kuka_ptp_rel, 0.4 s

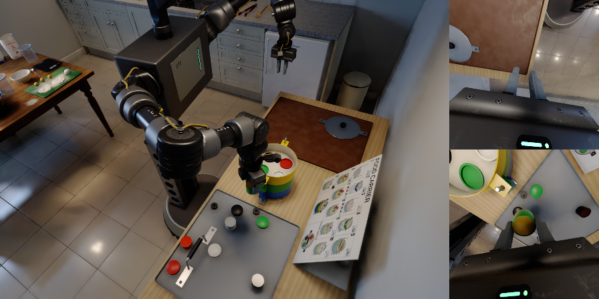R joints 104 35 -115 111 -70 4 -64, 490 -256 221, 0 0 -100, 75 -66 0, 43. L joints 129 58 -131 128 -73 11 -125, 404 395 292, 0 0 -100, -99 16 0, 22. Torso joints 881. Base. Camera 669 -748 1013, -33 58 -75, 91 42 -7

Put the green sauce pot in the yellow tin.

R: PTP_REL {A1 2.53, A2 -12.33, A3 2.62, A4 -1.14, A5 0.54, A6 4.34, A7 16.25}
R: GRIP(33.5)
L: PTP_REL {A1 -0.22, A2 -0.03, A3 -0.05, A4 -0.11, A5 0.13, A6 -0.17, A7 -0.07}
SET_torso({t1 1.2})
